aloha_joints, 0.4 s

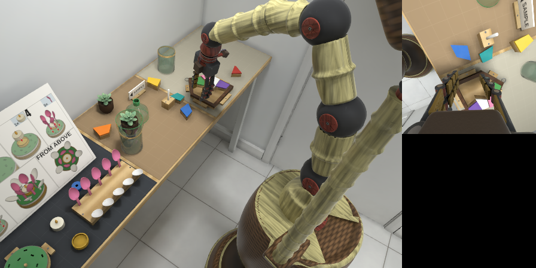R joints 3 13 14 102 -2 43 -88, 608 -35 91, 14 -3 -99, 99 -6 14, 57. Torso joints 65. Camera -65 672 950, 44 -49 -76, -66 -75 10
[0.049, 0.225, 0.249, 1.773, -0.038, 0.753, -1.533, 0.43, 0.065]

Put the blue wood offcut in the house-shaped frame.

[-0.059, 0.289, 0.231, 1.706, -0.002, 0.905, -1.792, 0.43, 0.065]
